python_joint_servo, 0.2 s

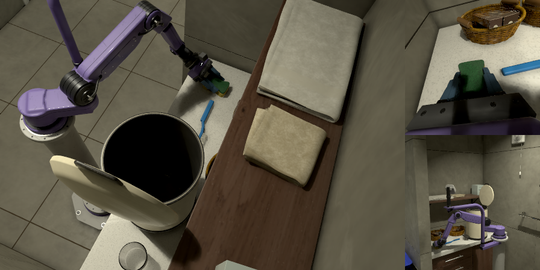R joints -34 -36 67 89 -90 57 -28, 433 450 26, 86 -7 -50, -8 -100 0, 49. Camera 580 -294 1039, -10 44 -89, 92 38 9
arm.servo_j([-0.599, -0.636, 1.169, 1.552, -1.564, 0.991, -0.496])
arm.gripper.move(0.049)

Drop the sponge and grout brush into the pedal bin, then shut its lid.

arm.servo_j([-0.596, -0.638, 1.157, 1.563, -1.562, 0.990, -0.500])
arm.gripper.move(0.046)
